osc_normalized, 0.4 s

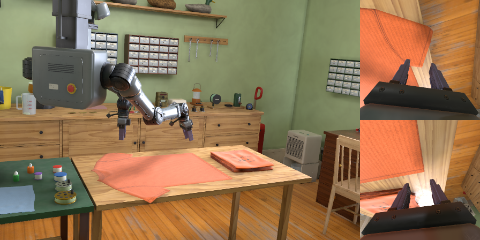R 691 -431 114, 23 -26 -94, 75 66 0, 51. L 467 -59 120, 0 0 -100, 97 25 0, 51. Base. Camera -1517 -968 692, 94 26 -20, 28 -96 7

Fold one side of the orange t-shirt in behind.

[0.000, 0.000, -0.217, 0.000, 0.000, 0.000, -0.09, 0.000, 0.000, -0.223, 0.000, 0.000, 0.000, -0.08, 0.000, 0.000, 0.000]
